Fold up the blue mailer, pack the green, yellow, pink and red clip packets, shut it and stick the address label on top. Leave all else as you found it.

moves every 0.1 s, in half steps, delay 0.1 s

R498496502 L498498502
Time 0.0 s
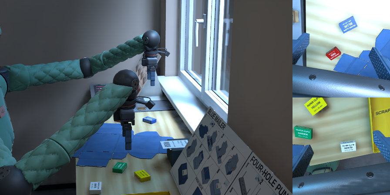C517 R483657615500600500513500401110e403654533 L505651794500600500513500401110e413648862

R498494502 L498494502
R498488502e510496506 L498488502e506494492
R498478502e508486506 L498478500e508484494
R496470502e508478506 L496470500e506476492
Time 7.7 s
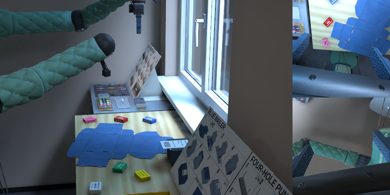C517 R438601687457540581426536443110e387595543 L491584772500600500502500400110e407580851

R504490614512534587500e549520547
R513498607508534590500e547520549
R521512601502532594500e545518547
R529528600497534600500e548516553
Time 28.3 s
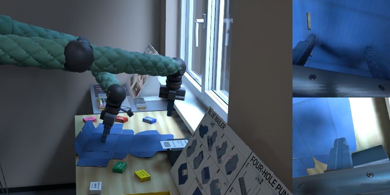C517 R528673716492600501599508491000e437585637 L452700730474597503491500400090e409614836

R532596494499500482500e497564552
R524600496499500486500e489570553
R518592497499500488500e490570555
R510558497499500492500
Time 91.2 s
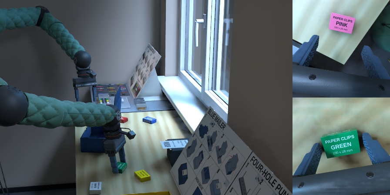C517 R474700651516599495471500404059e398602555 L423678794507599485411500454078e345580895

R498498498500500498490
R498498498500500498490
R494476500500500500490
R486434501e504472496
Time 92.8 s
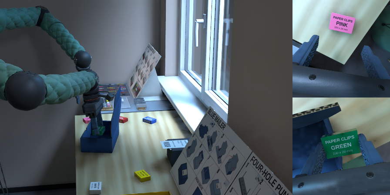C517 R451674690517598497487499401059e414596573 L424678794507599485411499454078e345580895

R498524584502492500500
R512548561500494500500
R522570533
R523588513e504550532
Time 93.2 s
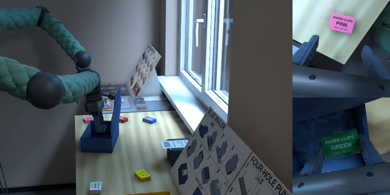C517 R452683707517599498492499400059e420603587 L423678794507599485411500454078e345580895

R516580499e499542522
R506556498e497534512
R500528496e499520510
R498510496e500508506
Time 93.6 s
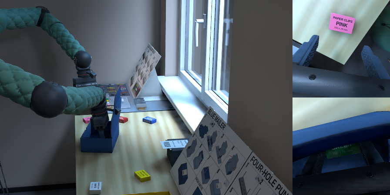C517 R455698707517599498492500400059e420609590 L424678794507599485411500454078e345580895

hold
hold
hold
R498498498500500500519
hold
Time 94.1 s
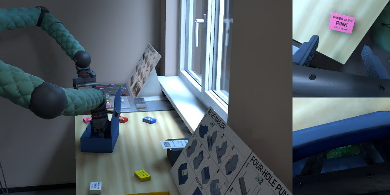C517 R455699707517599499492500400059e419609589 L423678794507599485411500454078e345580895

hold
hold
hold
hold
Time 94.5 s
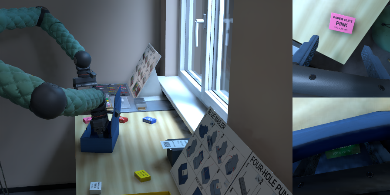C517 R455699707517599498492500400078e419609589 L424678794507599485411500454078e345580895

R492472499
R480430499
R473408488500498500500e503456480
R476412466500492500500e493450462
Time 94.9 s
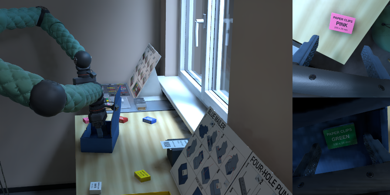C517 R452687706517598499493500400078e420604586 L424678794507599485411500454078e345580895

R490438437500488500500e476462439
R504472410500484500500e461474424
R511494393500482500500e450480417
R513500389500482500500e444480416
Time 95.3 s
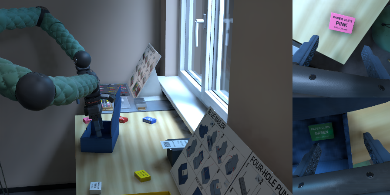C517 R452679689518598501504500400078e411596569 L423678794507599485411500454078e345580895

R517498393500482500500e445482425
R523498394500480500500e445482431
R536498401500480500500e454482447
R554496408500482500500e465486462
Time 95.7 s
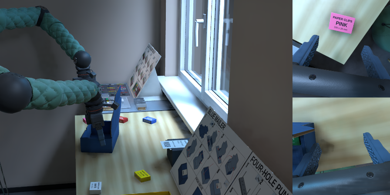C517 R458680666517598504519500402078e398591553 L423678794508599485411500454078e345580895

R568494413500482500500e476484474
R573494415500482500500
R573492417500480500500
R571494419500480500500
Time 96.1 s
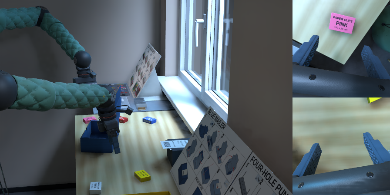C517 R474679647516598506533500406078e392588546 L424678794507599485411499454078e345580895

R571494419500482500500
R569494417500482498500e500496500
R554494434500486498500e504496504
R524494468
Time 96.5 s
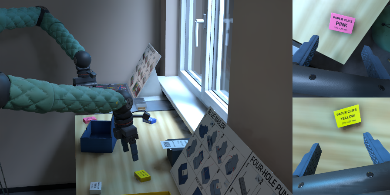C517 R488678631515598509545501411078e390586544 L424678794508599485411500454078e345580895

hold
hold
hold
R498498500
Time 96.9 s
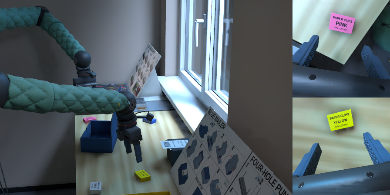C517 R489678630516598508546500411078e390586544 L423678794507599485411500454078e345580895

hold
R498498502
hold
hold
hold
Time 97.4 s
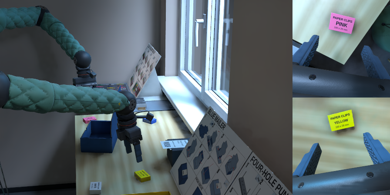C517 R489678631516598508546500411078e390586544 L424678794507599485411500454078e345580895

R516526505
R533556510
R531574512
R519574509e533536538
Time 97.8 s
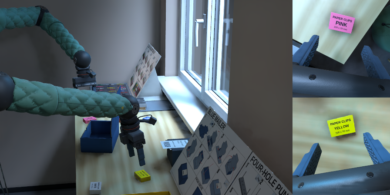C517 R494686632515598508546500411078e395592550 L423678794507599485411500454078e345580895

R508564505
R504546502
R502524500
hold
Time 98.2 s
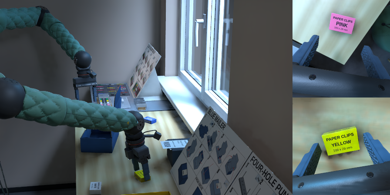C517 R496699633515598508546500411078e397597553 L424678794507599485411500454078e345580895

hold
hold
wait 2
R500496498
hold
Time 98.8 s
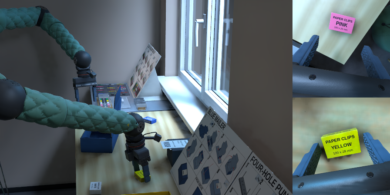C517 R496700634516598508546500411078e398597553 L424678794507599485411500454078e345580895

hold
R498498498
hold
R498498498500500500460
R498498498500500500460
R498498498500500500460
R498496498500500500460
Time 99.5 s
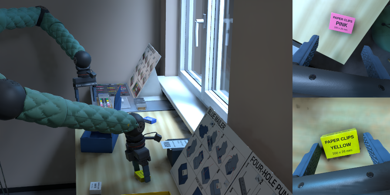C517 R496700633516598508546500411061e398597553 L424678794507599485411500454078e345580895

R498496498500500500490
R498496500500500500490
R496490498500500500490
R490454495
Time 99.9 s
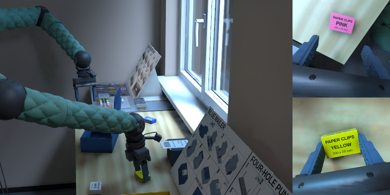C517 R496699633515598508546500411059e397596553 L424678794507599485411500454078e345580895

R482416495e493464484
R464410508500504500500
R448426526500508500500
R435456546500512500500
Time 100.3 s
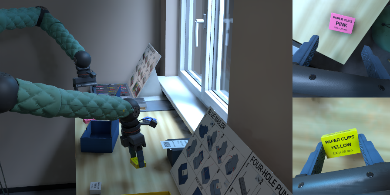C517 R489682636516598507543500410059e393589547 L423678794508599485411500454078e345580895

R426480563500516502500
R420492569500518502500e515502515
R418492570500518500500
R422490565500516500500
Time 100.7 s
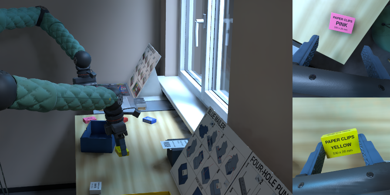C517 R473679650517598505531500405059e394588548 L424678794507599485411500454078e345580895

R418490570500516500500
R423490571500518500500e528512528
R431492575502518502500e534512536
R448494586502516502500e548516553
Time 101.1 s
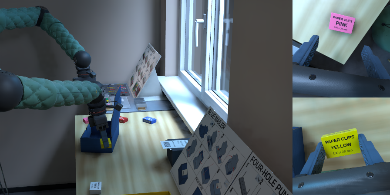C517 R456678666517598503518500402059e398590552 L423678794507599485411500454078e345580895

R462496595500516500500
R470496598500518500500
R473494600500518500500e560526582
R473494600500516500500e560520590
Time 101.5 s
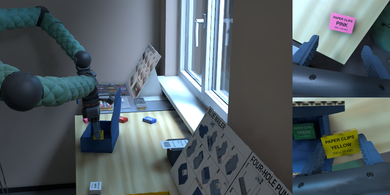C517 R449677688517598500504500400059e410595568 L424678794507599485411499454078e345580895

R472498596500516500500e554522589
R476520584502514500500e541536581
R480544567502512500500e531544574
R488572535e513550549
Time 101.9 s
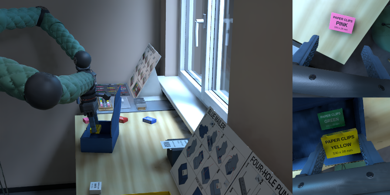C517 R444682707517599499494500400059e419601585 L424678794507599485411500454078e345580895

R495590510e500554528
R498574496
R498548496
R498520498
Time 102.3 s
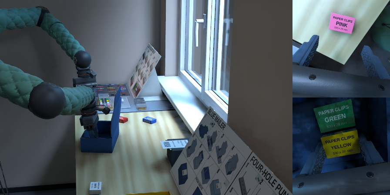C517 R444698708517599499493500400059e419610588 L424678794507599485411500454078e345580895

hold
hold
hold
R498498498500502500514 L507526484
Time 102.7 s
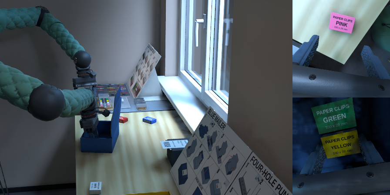C517 R444699708517599499493500400059e419610588 L423678794507599485411500454078e345580895

R498492498 L516556469e562522474
R492454499500500500500 L516572469e566522472
R486414497500498500500 L509572479
R481402491500494500500e505452486 L503562488
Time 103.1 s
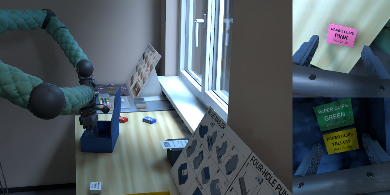C517 R443690708517598499493500400073e419606587 L427693789507599485411499454078e356585890

R485418483500492500500e501456480 L499548492
R491452487500494500500e499476486 L498522494
Re502492500 L498506496
hold
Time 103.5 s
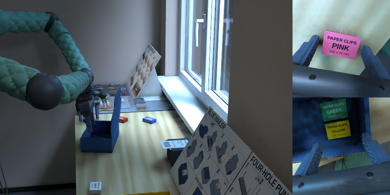C517 R440679706517598500497500400073e419599583 L427700788507599485411499454078e359588889

hold
hold
R498496498
hold
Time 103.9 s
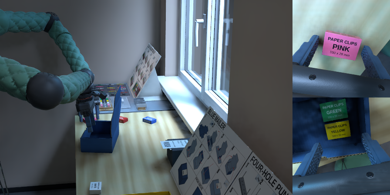C517 R441679706517599499497500400073e419599583 L427700787507599485411499454078e359588889

hold
hold
R499484484502484500500 L498498500500500498460
R498470470502470500500 L498490500500500498460
R499466460502464500500 L494450504502500500460
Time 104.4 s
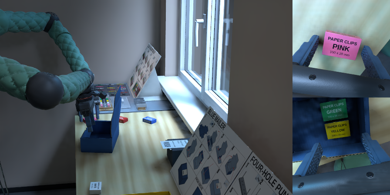C517 R441677704517599501505501400073e417597579 L427700788508598484411500454078e359587889

R501470458502462502500 L492412507502498500460
R501470460502464502500 L497412492500490500490
R501470460502466500500e477472459 L508432471500482500490
R503472458504464500500e475470460 L520458447500474500490e556492472
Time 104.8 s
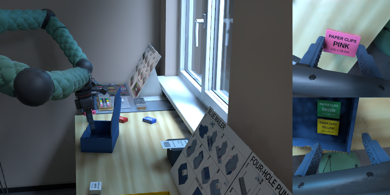C517 R441670695515599507532502405073e411590568 L427684787509599485414501449059e355583891

R505474460502464502500 L529480426500466500500
R505470462502464502500 L533490418500464500500
R506466466502464502500 L531494418500464500500
R508462471502464500500 L529492418498462500500
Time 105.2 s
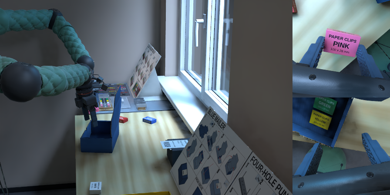C517 R443664687512598513557504418073e405584559 L434680772512599488429500429059e372584882

R511460477502464500500 L529490422500462498500e582514440
R515458481502464500500 L527490422500464498500e582514434
R519456485502464502500 L529490418500462500500e582516430
R521462487502466502500 L531492420500462500500e577520427
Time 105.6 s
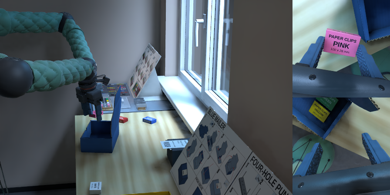C517 R446656682507598517577505437073e402579555 L440678754515599492452500412059e389587869

R525464488502464500500 L533492418500462498500e575522423
R527474490502464500500 L531492420500464498500e569522423
R532480492502464502500 L529496424500464500500e565520422
R538488495502464502500 L534514436498470500500
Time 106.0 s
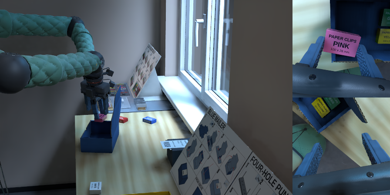C517 R452650680501598520591507460073e402577555 L448678737517599497479501402059e404591853

R542496499502464500500 L537540453500480500500
R542500501502464500500e524506526 L532570476500490498500
R542502501502466500500e524506528 L526588492e512550467
R524500502502480500500 L512574503e505538478
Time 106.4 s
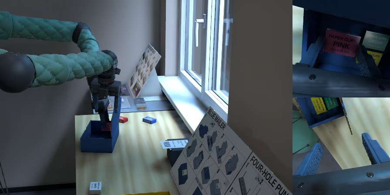C517 R462650679494598521599508487073e405577559 L456690728517599499492501400059e409600843

R506496502 L502546504
L494526502
hold
L494514502500500502500
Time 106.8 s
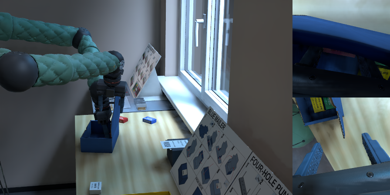C517 R464650679493597522599508493073e405577559 L457697728518598499492500400059e409602842

hold
hold
hold
R498496504
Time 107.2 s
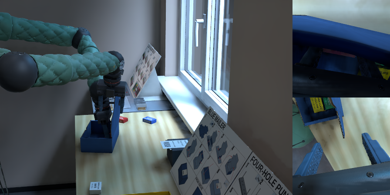C517 R464650679493597522599509493073e405577559 L457697728518598499492500400059e409602842

hold
R498498504
hold
hold
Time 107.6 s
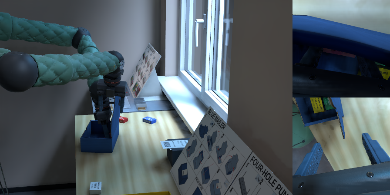C517 R464650680493597522599509493073e406578559 L457697728518598499492500400059e409602842

hold
L494514502500500502519
hold
hold
hold
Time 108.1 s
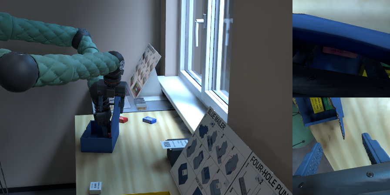C517 R464650680493597522599509493073e406578559 L457699728517599499492501400078e409604842

L490472503
L480434503
L474410508500498498500e497460518
L475410516500494500500e495456520
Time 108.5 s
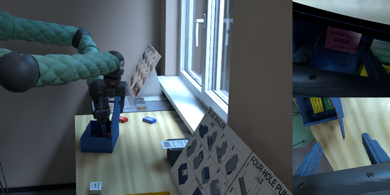C517 R464650680493597522599509493073e406577559 L454690728517598499493500400078e408598845

L482436529500486502500
L495466542500476500500
L502486554500468500500
L504490560500464500500
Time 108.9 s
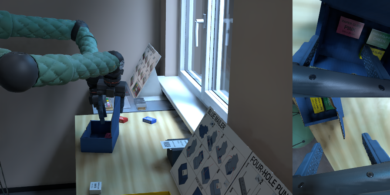C517 R464650680493597522599509493073e406577559 L452679736518598501506500400078e403594852

L504492560500466500500e476498530
L504494558500466500500e478498526
L504492558500466500500e478502524
L504494560500464500500e476502526
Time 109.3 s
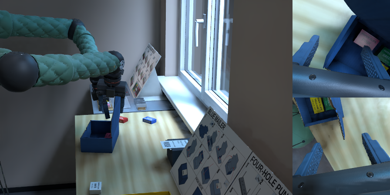C517 R464650680493597522599509493073e406577559 L453678749516598506533500406078e397593860

L504494558500466500500e478500524
L506494560500466500500
L510496559500464500500
L516498557502464500500
